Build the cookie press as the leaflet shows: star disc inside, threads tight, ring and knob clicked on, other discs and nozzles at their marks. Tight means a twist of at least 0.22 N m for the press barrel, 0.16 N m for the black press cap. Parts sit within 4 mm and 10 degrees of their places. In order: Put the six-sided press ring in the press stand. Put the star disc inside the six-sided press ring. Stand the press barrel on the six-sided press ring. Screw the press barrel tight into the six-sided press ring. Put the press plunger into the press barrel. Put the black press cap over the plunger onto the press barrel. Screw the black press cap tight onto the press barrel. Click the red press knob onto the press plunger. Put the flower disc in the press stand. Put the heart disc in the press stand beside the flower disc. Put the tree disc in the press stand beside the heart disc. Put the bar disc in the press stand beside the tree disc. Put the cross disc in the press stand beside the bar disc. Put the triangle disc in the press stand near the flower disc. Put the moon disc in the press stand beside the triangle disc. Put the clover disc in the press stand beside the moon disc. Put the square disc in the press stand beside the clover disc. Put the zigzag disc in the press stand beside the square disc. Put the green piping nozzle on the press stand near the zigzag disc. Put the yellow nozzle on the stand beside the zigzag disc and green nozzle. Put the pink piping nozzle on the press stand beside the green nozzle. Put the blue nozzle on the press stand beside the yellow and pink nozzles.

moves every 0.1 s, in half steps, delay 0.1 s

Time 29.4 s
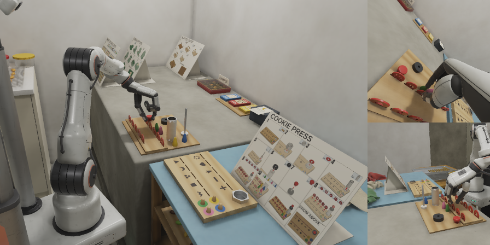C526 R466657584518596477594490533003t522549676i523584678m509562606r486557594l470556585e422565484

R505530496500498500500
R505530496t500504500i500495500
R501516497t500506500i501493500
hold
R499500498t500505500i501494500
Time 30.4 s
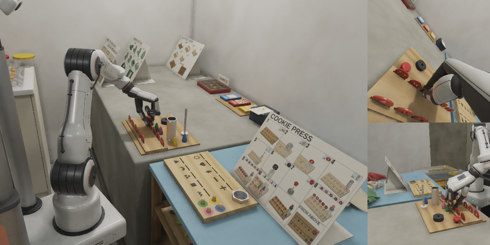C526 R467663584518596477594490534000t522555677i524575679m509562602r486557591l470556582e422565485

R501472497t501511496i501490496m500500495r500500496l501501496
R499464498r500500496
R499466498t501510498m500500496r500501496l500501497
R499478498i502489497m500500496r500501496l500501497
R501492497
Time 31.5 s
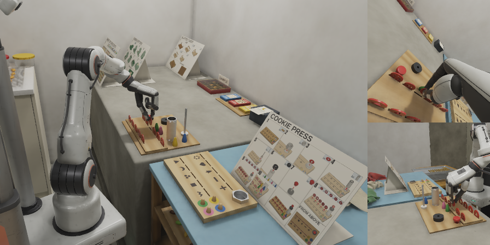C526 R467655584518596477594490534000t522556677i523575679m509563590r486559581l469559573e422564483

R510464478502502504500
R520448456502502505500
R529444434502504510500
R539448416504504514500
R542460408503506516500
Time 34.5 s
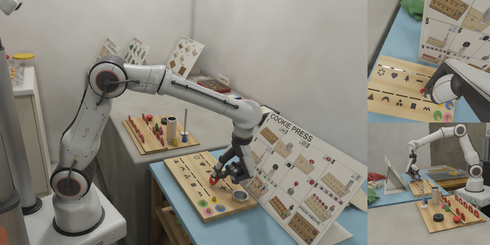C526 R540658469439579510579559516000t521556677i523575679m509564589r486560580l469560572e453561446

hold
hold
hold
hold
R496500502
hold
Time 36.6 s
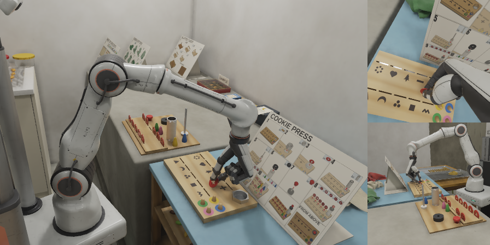C526 R540660470441581502580557517000t521555677i523577679m509564589r485561579l469560572e453561447

Rt500498500i500502500
Rt500494500i499507500m500499503r500499502l500499502
Rt500494500i499507500
Rt500497500m500498510r501497508l501498505
Rm500499506r500498506l502497508
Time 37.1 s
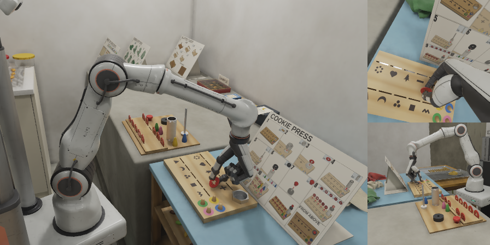C526 R540660470441581502580557517003t521549677i523584679m509562593r486559583l468558575e453561447

Rm500499510r500499504l501499506
Rm500500507r500500503l500501504
R500498500m500500507r500500503l500500502
R503496501l500500502
R505496502r500500503
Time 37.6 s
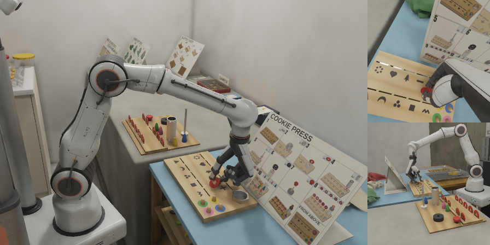C526 R541660470441581502580557517003t521549677i522585679m509562605r486558590l469557582e453561447

R511496504r500500503l501499501
R513496505r500500503l501499501
R516492506l501499501
R514486507l501499501
R511478506
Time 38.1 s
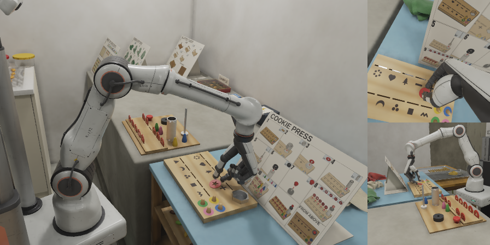C526 R545658472441581501580558517003t521549677i522585679m509562605r486558593l470556584e456562448

R508470503
R503460501
R500454500
R499454498
R497458499
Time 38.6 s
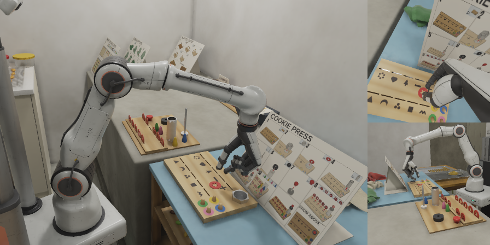C526 R546648472442581502580557517003t521549677i522585679m509562606r486558594l470555584e455562448

R497474499
R498490501
hold
hold
hold
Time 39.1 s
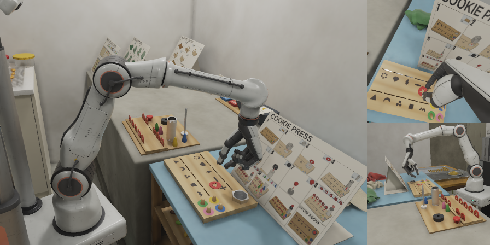C526 R546645472442581501580557517003t521549677i522585679m509562606r486558594l470555584e455562448

Rt500493502i500509502m499500506
Rt499474504i499528504m498502527
Rt500456502i505540503m497531558
Rt501450498i510549497m498576562
Rt501460495m500573540
Ri507521495m503551512
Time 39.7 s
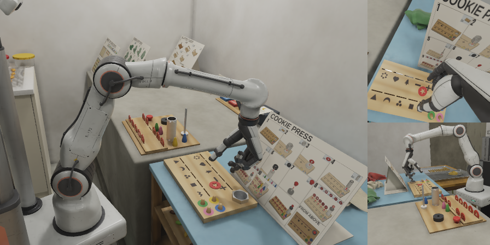C526 R546645472441581502580557517105t521498679i529636681m506613675r486558594l470555584e455562448

Rm503522500
hold
Rt500503501i500498500m500498499
R497494499499500498500t500509501i500492500m500489499
R495492498499500494500t500514501i500490500m500488500
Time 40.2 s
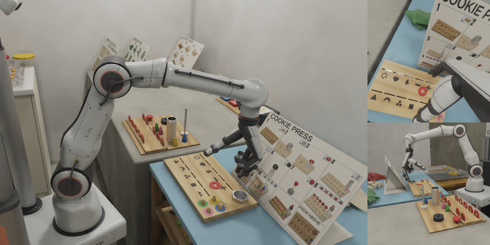C526 R546645472442581501580557517136t522486676i533643679m509645678r486558594l470555584e455562448

R493492499500500491500t500512500i500493499m500488500
R493492499500500489500t500511500i500492499m500487500
R492494497499500487500t500512500i500489500m500488500
R492496497499500487500t500513500i500489500m500488500
R490496498501500487500t500512500i500488500m500488500
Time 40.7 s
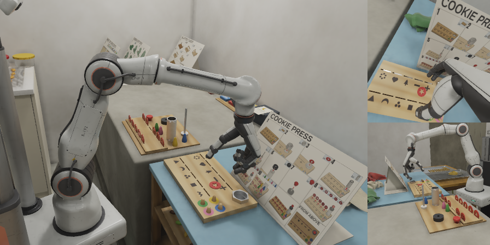C526 R545644472449586501585550517097t522507677i533627678m509624678r486558594l470555584e447559447

R491498500500500485500t500511500i500489500m500488500
R490496498500500485500t500510500i500489500m500488500
R490498498501500487500t500509500i500488500m500488500
R490498498500500485500t500509500i500488500m500488500
R490498498498500486500t500509500i500488500m500488500
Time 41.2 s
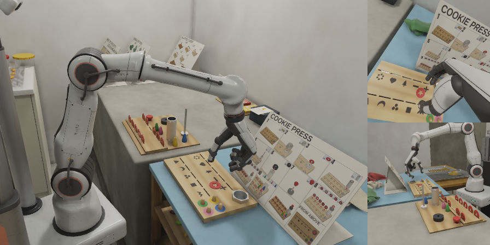C526 R543644471461592501591538517061t522524677i533608678m509604678r486558594l470555584e436556446

R491496500499500487500t500510500i500488500m500495500
R491498500501500487500t500510500i500494500m500495500
R490498498500500485500t500504500i500499500m500500501
R491498495500500485500t500502499i500497499m500496499r500500499l500500499
R492498497501500487500t500501500i500497500m500499500r500499500l500500501
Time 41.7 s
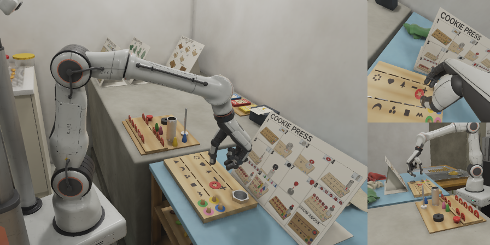C526 R542644471474596500595526517039t522536677i533597678m509595678r486558593l470555584e426555444

R490498498501500487500t500501500i500499500l500501500
R490500498498498486500t500505500i500499500m500498500r500500498l500501498
R490500498498500486500t500503500m500499500r500500501l501500500
R491502500500500485500t500503500i500498500m500498500r500501500l501500500
R491502500501500487500t499500500i501500500m500501500r500500501l500499501
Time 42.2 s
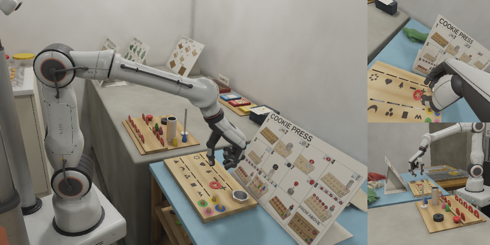C526 R541644470487599500598513517032t522540676i533593678m509593678r486557593l470556584e416555443

R490504498501500487500i500501500
R492504497501500487500i500501500
R492508497501498487500
R493514499499500487500
R496522500
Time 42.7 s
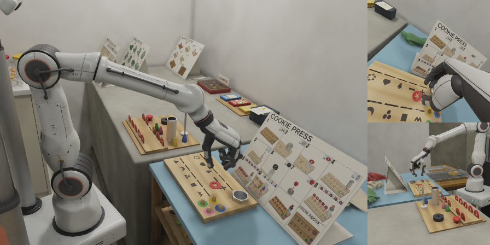C526 R539646470500600500598500518033t521540676i534594678m509593678r486557593l469555584e408556441

R497528499
R499532498
R500532500
R500530500
R500526500
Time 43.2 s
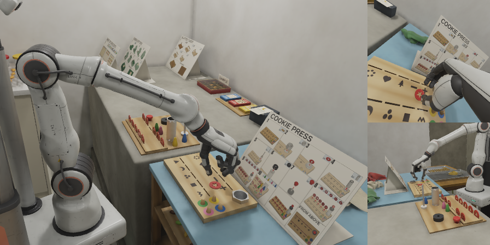C526 R539654470501600499598499518033t521540676i534594678m509593678r486557593l469555584e411555442

R497522499
R497518499
R500512500
R500508500
hold
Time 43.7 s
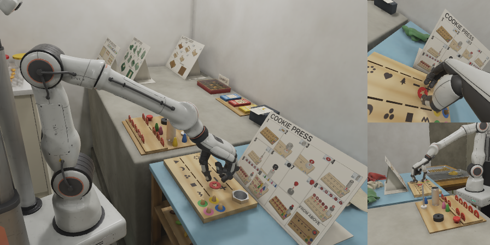C526 R539659470501600499598499518033t521540676i534594678m509593678r486557593l469555584e412555442

hold
hold
R502514499501498497500
R502526499
R499526498
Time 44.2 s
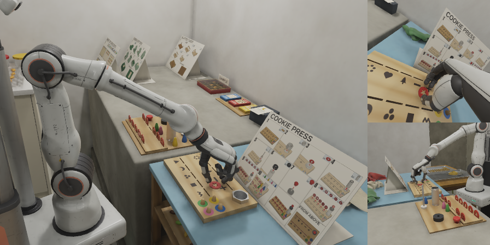C526 R539662470502600500598498519033t521540676i534594678m509593678r486557593l469555584e413555442

R499516498
R500510500
hold
hold
hold
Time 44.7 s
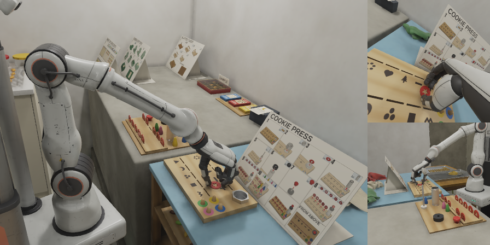C526 R539664470502600500598498519033t521539676i534594678m509593678r486557593l469555584e415555442

Rt501504500i500496500m500495500
hold
Ri500495500m500495500
Rt500505500i500495500m500495500
Ri500495500m500495500
Rt500506500i500495500m500501500
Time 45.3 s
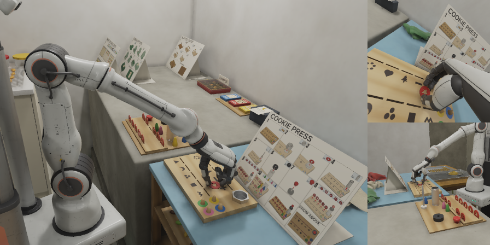C526 R539664470502600500598498519026t521540677i534587678m509587678r486557593l469555584e415555442

Rt500507500i500495500
Rt500508499i500495500
Rt501509499i500495500
Rt501509499i500499500
hold
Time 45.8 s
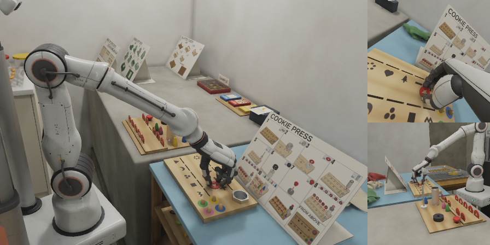C526 R539663470502600500598498519019t521544677i534581679m509589678r486557593l469555584e414555442

Rt501505499i499497499m500498499
Rt501508498i499494499m500496499r500501497l501501497
Rr500500496l501501496
Rr500500496
Rr500500496l501501496
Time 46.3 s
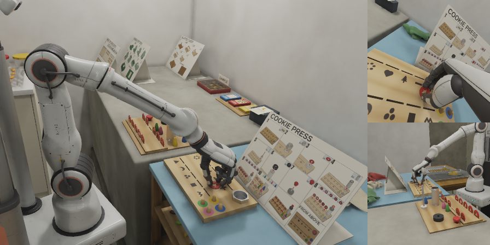C526 R539663470502600500598498519018t521545677i534580679m509588678r486557590l470556581e414555442

Ri499496498r500500496
Rr500501496l500501497
Rr500501496l500501497
hold
R499508498r499501497l500501497
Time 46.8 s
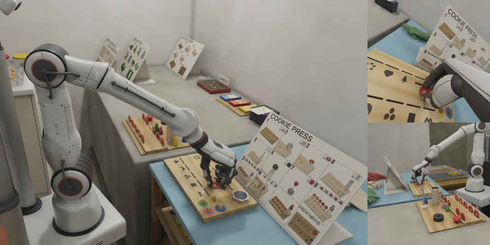C526 R539663470502600500598498519018t521545677i534581679m509588678r486558584l470558576e414555442

R499504498
R499494498r499502498
R498482501
R500472500
R500470500
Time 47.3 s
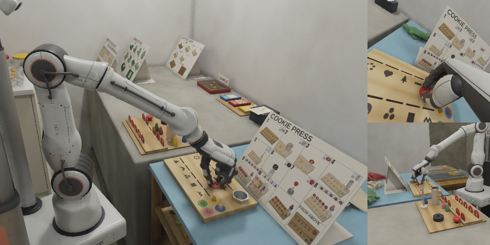C526 R539661470502600500598498519018t521545677i534581679m509588678r485560581l469559574e412555442

R500476500
R500486500
R500492500
hold
hold
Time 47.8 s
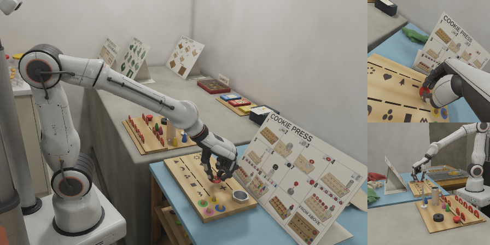C526 R539657470502600500598498519018t521545677i534581679m509588678r485560581l469559574e411555442

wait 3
R499500498
hold
R500500500
hold
R500500500
R501498497
R507490492500508500500
R516482486500516500500
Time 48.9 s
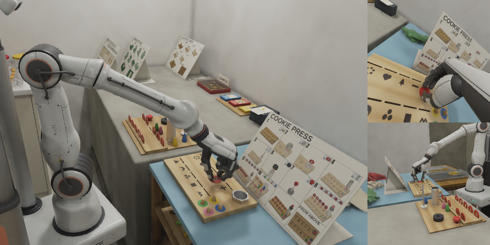C526 R540656469502600500599498516018t521545677i534581679m509588678r485560581l469559574e411555442

R526486479500522500500
R532496474501530502500
R535500471499532503500
R537500470498534501500
R537498470497534499500
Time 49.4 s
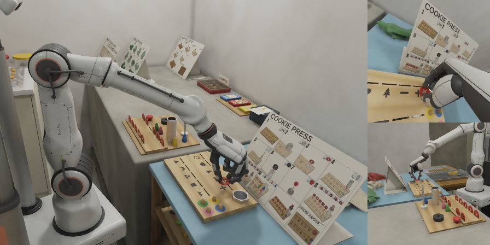C526 R548654462501600501599499489018t521545677i534581679m509588678r485560581l469559574e418555443

R537498470497534499500
R537500470497532499500
R535502471498532501500
R530502473498530501500
R525504478497524499500
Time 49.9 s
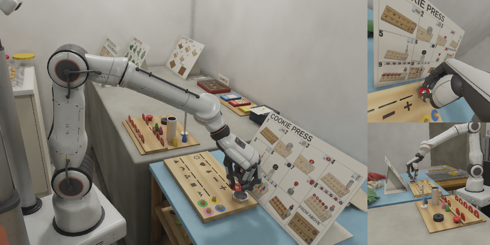C526 R558654455500600500592500460018t521545677i534581679m509588678r485560581l469559574e429555445

R514512487497514499500
R505518496
R498514501
R498504501
hold
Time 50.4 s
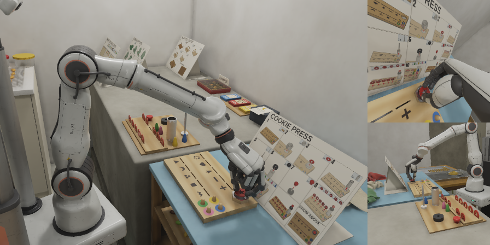C526 R560658453500600499589499455018t521545677i534581679m509588678r485560581l469559574e433556446

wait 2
R500506500
R500512500498500501500
R497510499
R497506499
hold
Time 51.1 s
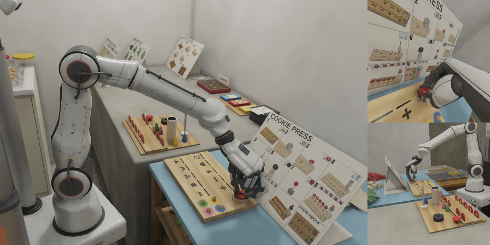C526 R560659453500600498589499455018t521545677i534581679m509588678r485560581l469559574e434556446

hold
hold
Rt501507498i499497499m500498499r500500501l501500501
Rt501502498i499503499m500501499r500499505l501498505
Rt500496499i500510499m500504499l500498504
Rt500494500i500511500m500505500r500498510l501498508
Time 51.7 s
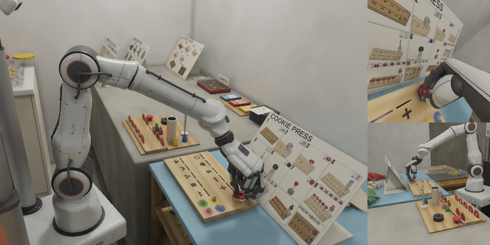C526 R560660453500600498589499455020t521545676i534583678m509589678r486559585l470557577e434556446

Ri500509500
Rr500499506l501499505
hold
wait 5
R500498500
R500496500
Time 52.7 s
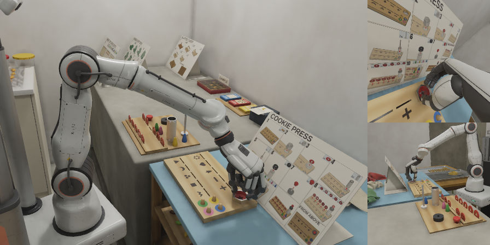C526 R560660453500600498589499455033t521540677i533594678m509594678r486557594l470555584e434556446

R498488501
R498478501
R499470498
R499466498
R500472500
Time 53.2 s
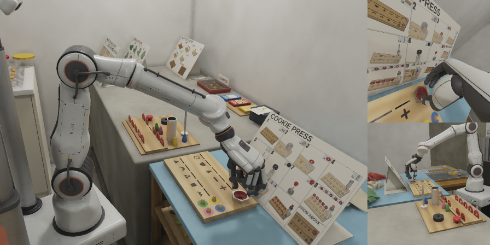C526 R560654453500600498589499455033t521540677i533594678m509594678r486557594l470555584e432556446

R498486501
hold
hold
hold
R495482504t500495500i500505501m500505500
R491462513t500489500i500510501m500510500
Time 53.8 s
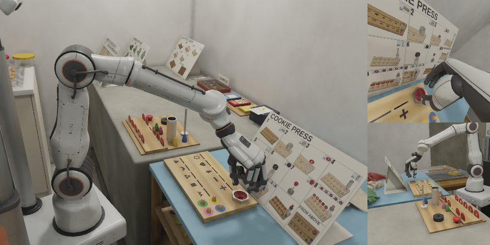C526 R560652453500600498589499455033t521539677i533594678m509594678r486557594l470555584e431555446

R478446534500496500500t500485500i500515500m500515500
R466444555500494500500t501487500i500512500m500512500
R457448570500492500500
R452456579501490502500i500503500m500503500
R447472586501488502500t500499500
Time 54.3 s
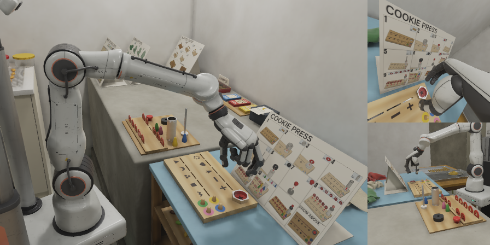C526 R552638466501600498591498459067t522522677i534610678m509610678r486557594l470555584e422555444

R446488588502488504500
R444496589502488504500
R446500588502488504500
R445502591503486503500
R446502588503486503500
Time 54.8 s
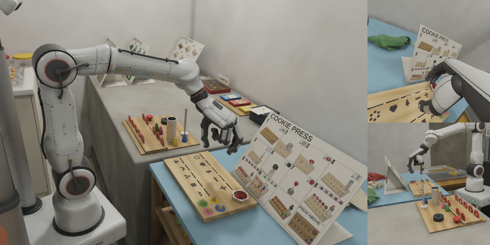C526 R537636491501600498595498469068t521522677i534611678m509611678r486557594l470555584e418555441

R443500592502488504500
R443500592502488504500
R445500591503486503500
R446500588503486503500
R444500589503488501500
